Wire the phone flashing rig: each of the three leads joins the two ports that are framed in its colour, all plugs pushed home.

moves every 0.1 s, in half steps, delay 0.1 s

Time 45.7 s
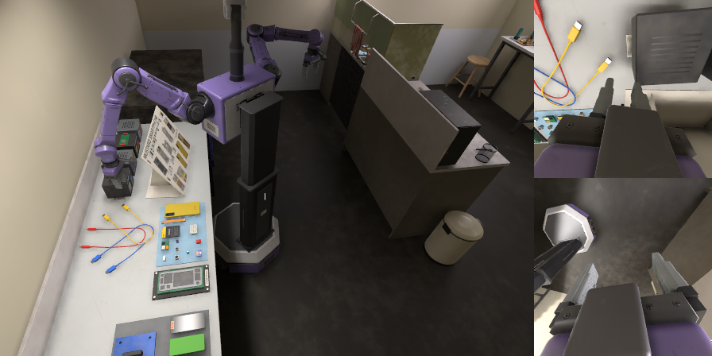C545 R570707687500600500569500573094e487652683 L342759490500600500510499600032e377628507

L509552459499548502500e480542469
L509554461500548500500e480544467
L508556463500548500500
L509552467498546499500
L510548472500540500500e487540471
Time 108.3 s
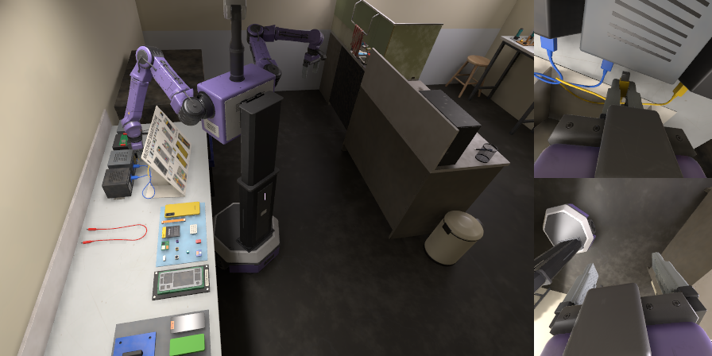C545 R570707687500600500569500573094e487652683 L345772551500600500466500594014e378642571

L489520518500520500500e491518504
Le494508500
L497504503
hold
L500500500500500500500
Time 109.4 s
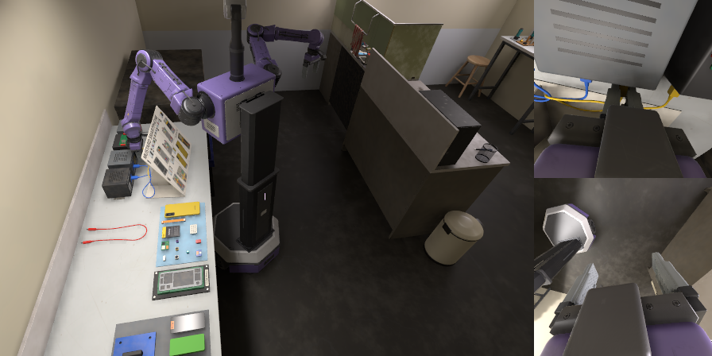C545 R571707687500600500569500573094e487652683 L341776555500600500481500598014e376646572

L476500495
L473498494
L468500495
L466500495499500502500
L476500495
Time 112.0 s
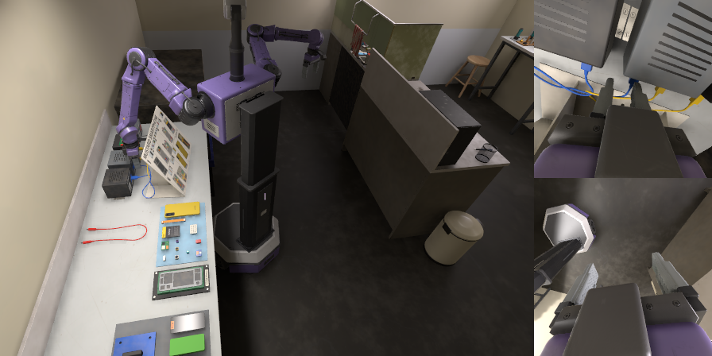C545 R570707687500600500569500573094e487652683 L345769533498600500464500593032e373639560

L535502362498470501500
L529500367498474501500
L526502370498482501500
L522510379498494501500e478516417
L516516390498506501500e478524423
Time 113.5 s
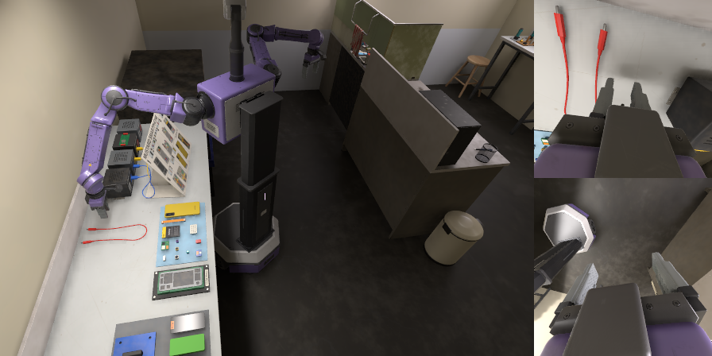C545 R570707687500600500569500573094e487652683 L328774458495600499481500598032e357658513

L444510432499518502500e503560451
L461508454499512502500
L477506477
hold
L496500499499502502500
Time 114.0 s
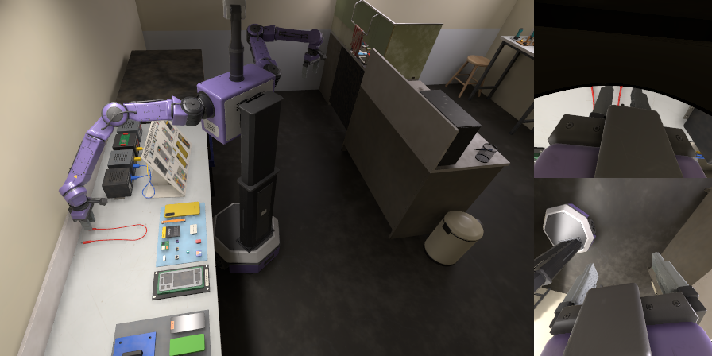C545 R570707687500600500569500573094e487652683 L319776446494600500492500600032e358669503

hold
hold
L499510502
L499520502
L499534502
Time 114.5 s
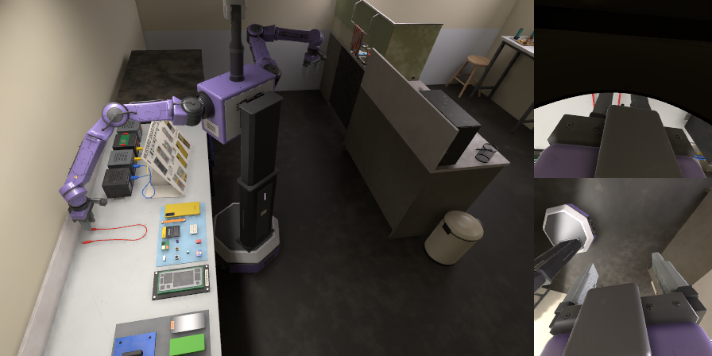C545 R570707687500600500569500573094e487652683 L319777446493600500493500600032e358670502

L499542502
L500540500
L500532500
hold
hold
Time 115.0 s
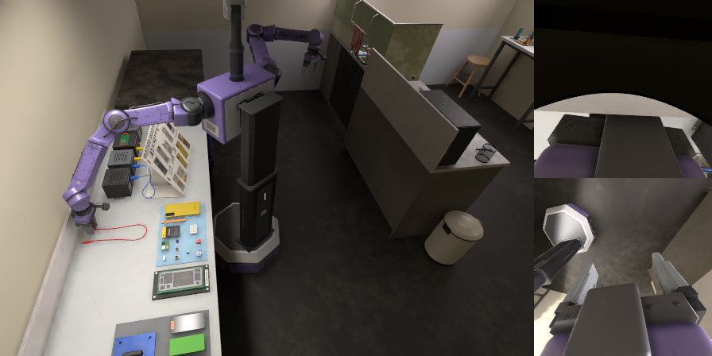C545 R570707687500600500569500573094e487652683 L318785446493600500493500600032e358675500

hold
hold
hold
L500500500500500500468
hold
hold
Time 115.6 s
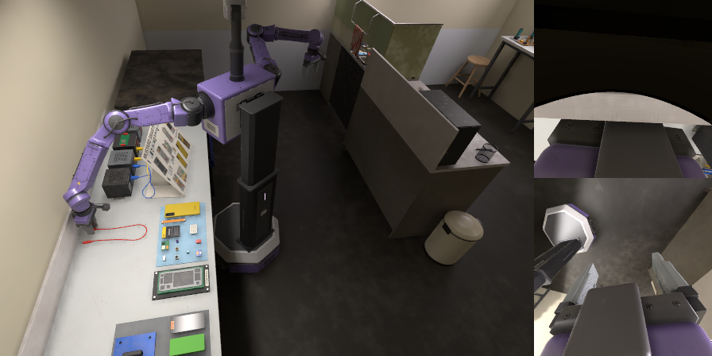C545 R570707687500600500569500573094e487652683 L318785446493600500493500600014e358676499

L499498502
L499488502
L500474500
L500452500
L502434501
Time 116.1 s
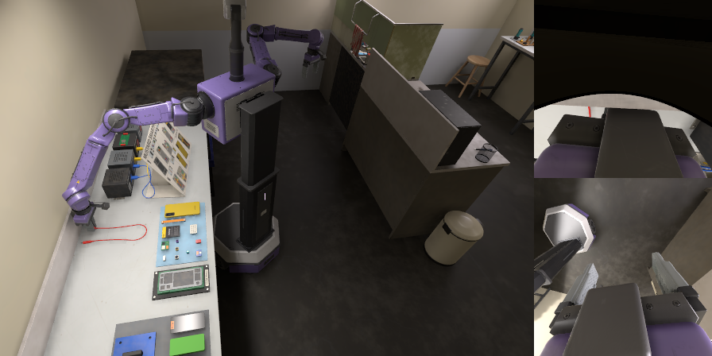C545 R570707687500600500569500573094e487652683 L318782446493600500493500600010e358674500

L502436501
L502448499
L501472498
L501488498
hold
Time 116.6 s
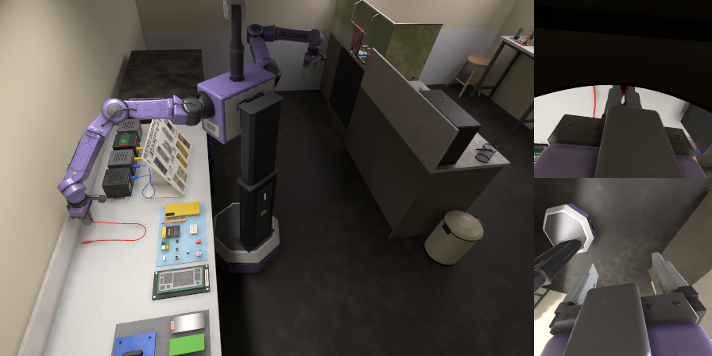C545 R571707687500600500569500573094e487652683 L319771446493600500493500600010e358666503

hold
hold
L499494512500496500500
L497488524500492500500
L494476550500484500500
L492464573500476500500
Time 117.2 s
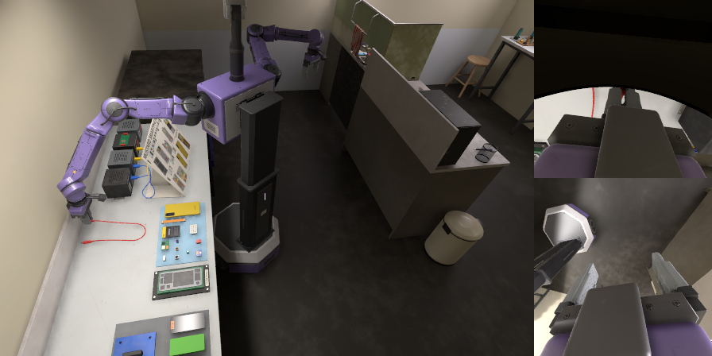C545 R570707687500600500569500573094e487652683 L318770448493600499491500600010e357665505

L487452596500468500500e492448595
L487444611500462500500
L487442619501460498500
L487440621501458498500
L487440619501458498500
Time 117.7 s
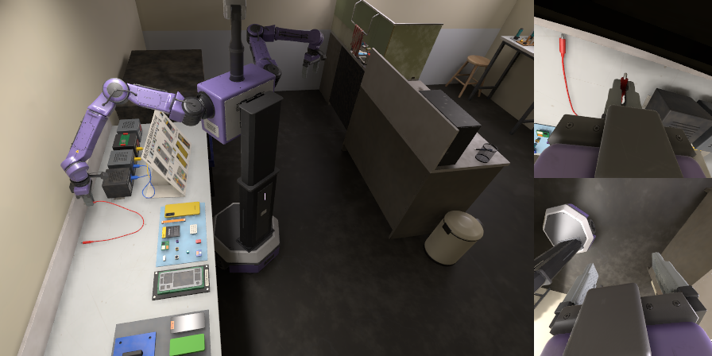C545 R570707687500600500569500573094e487652683 L316761468493600497468500595010e356654524

L489442621501458498500
L491444622502460499500
L497450622502462499500e540470601
L515468616500468500500e544476595
L539490611500476500500e547478590
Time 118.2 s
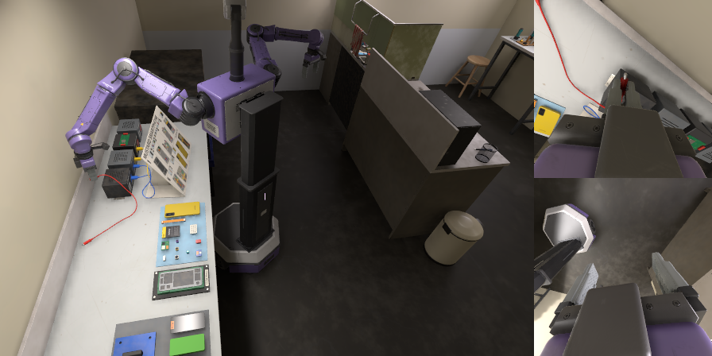C545 R570707687500600500569500573094e487652683 L313748493494600496441500580010e363644546

L562512605500484500500e551478579
L578526601502490499500e551480570
L585534597502494499500e552484565
L585536597501494498500
L584538601
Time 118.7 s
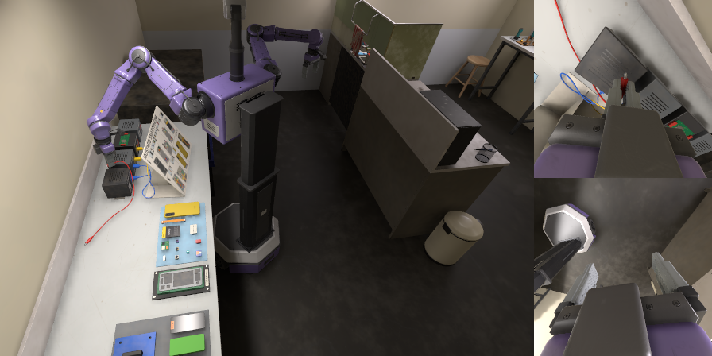C545 R570707687500600500569500573094e487652683 L326750516495600495431500572010e374640564

L579538601501496498500
L571540603e552498550
L560540604502502499500
L538544608501510498500e534506535
L514542612500518500500e518504518
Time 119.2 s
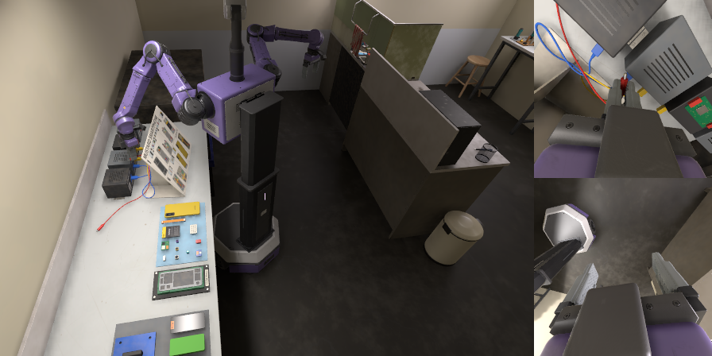C545 R571707687500600500569500573094e487652683 L342759539495600495429500571010e386639576

L493536621500528500500e508504508
L483528628502536501500e507508510
L477520633502540501500e507512512
L478518631502542501500e503516513
L479518619502542501500e498520514
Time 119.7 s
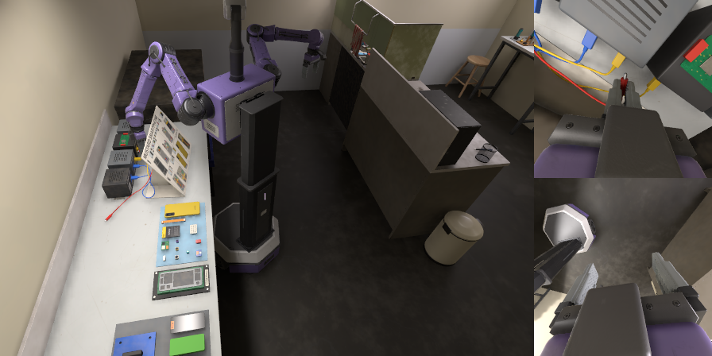C545 R570707687500600500569500573094e487652683 L342766565495600495445501584010e389641580

L479522602502540501500e487524509
L477532581502538501500
L474536563502536501500
L477534543500528500500
L482524528500520500500
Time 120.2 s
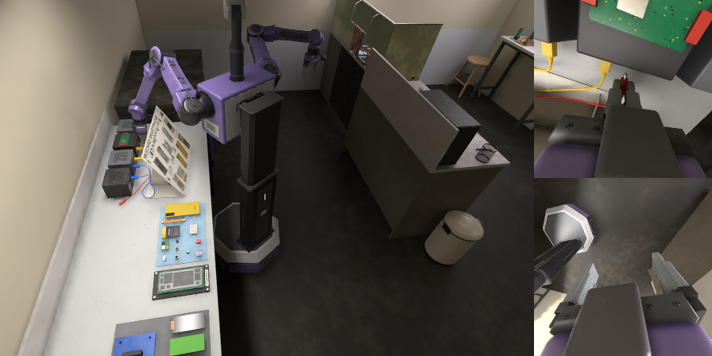C545 R570707687500600500569500573094e487652683 L337772586494600498472501596010e387647583

L490514514
hold
hold
hold
hold
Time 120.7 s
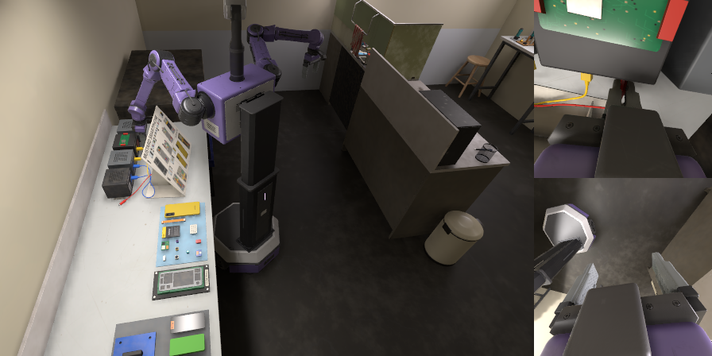C545 R570707687500600500569500573094e487652683 L335775590493600498481501598010e385651584

hold
L494498498
L488498497
L485498496
L483500495
L478500496
L474500495
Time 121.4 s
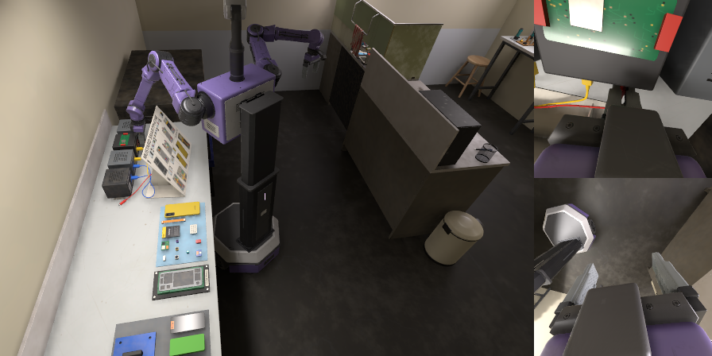C545 R570707687500600500569500573094e487652683 L333775589494600498481501598010e384651583

L471500494
L466500495501500502500
L476500495
L488500499
L496500501
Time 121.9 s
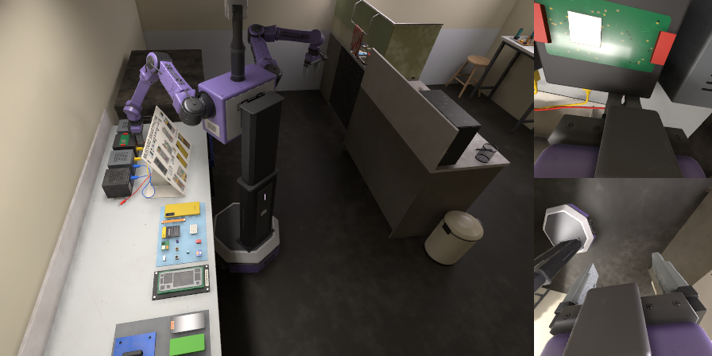C545 R572708687500600500569500573094e487652683 L331775589496600499481501598010e381653582

L502500501
L504500501
hold
hold
hold
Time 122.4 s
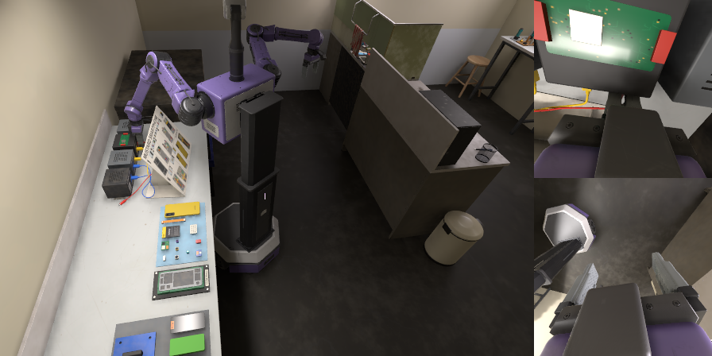C545 R570707687500600500569500573094e487652683 L331775589493600499481500598010e383652582

L502500501500500500522
R502500499 L499498502
L501490502
R500500500 L502482499
L508472492
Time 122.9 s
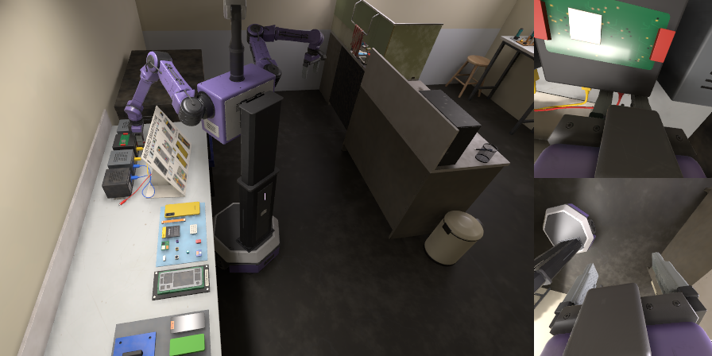C545 R571707687500600500569500573094e487652683 L331775589493600499481500598032e383652582

L516468482
L522472458
L525480434502498499500
L525490403
L525496382502498499500
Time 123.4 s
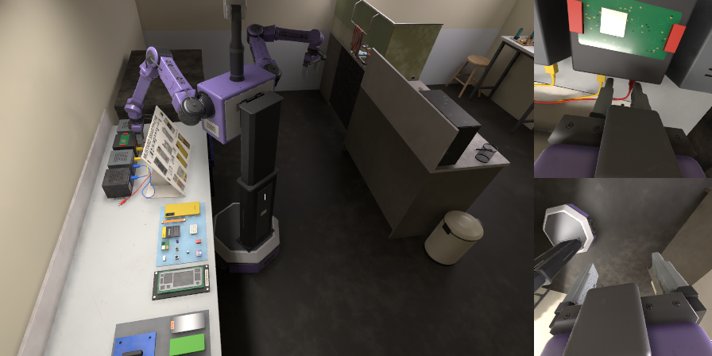C545 R571707687500600500569500573094e487652683 L334769583493600499481500598032e384644579

L526500370502498499500
L527502368502498499500
L527504368502498499500
L527504368502498499500
L525504368
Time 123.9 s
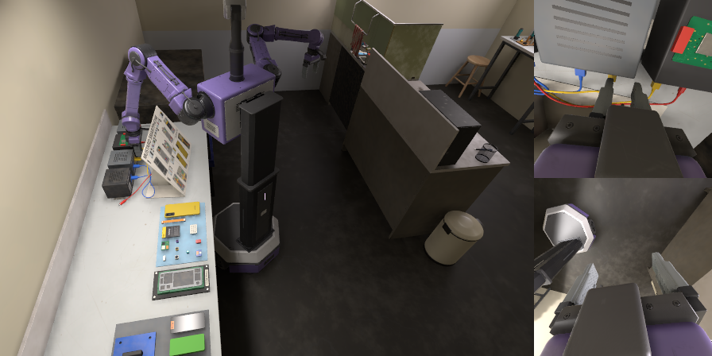C545 R570707687500600500569500573094e487652683 L340769556494600501479497598032e373636558

L525504368502498499500
L525504368
L524502370502498499500
L524502370
L523504374502498499500
